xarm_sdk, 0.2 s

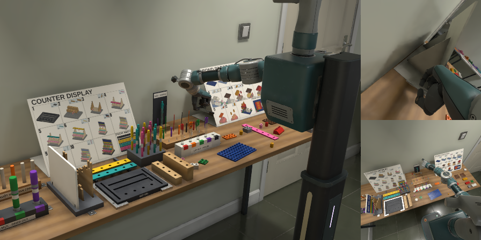R 708 -179 71, -1 -8 -100, 12 -99 8, 0, tips 17 36 106, 20 55 107, 7 45 62, -10 43 56, -22 41 51. Base. Camera -709 1152 785, 71 -60 -37, -64 -77 4
arm.set_servo_cartesian([708.1, -178.6, 70.9, 175.3, 1.3, 6.6])
arm.set_gripper_position(0)
arm.move_thumb(17.5, 35.6, 105.8)
arm.move_index(20.3, 55.3, 107.4)
arm.move_middle(6.7, 44.7, 62.3)
arm.move_ring(-9.9, 42.9, 55.5)
arm.move_little(-21.8, 41.5, 50.5)
base.move(0.0, 0.0, 0.0)

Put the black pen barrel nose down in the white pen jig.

arm.set_servo_cartesian([708.5, -178.7, 71.0, 175.3, 1.3, 6.6])
arm.set_gripper_position(3)
arm.move_thumb(18.7, 43.4, 102.3)
arm.move_index(20.3, 48.3, 103.5)
arm.move_middle(6.7, 44.7, 62.2)
arm.move_ring(-10.0, 42.8, 55.5)
arm.move_little(-21.4, 41.5, 50.5)
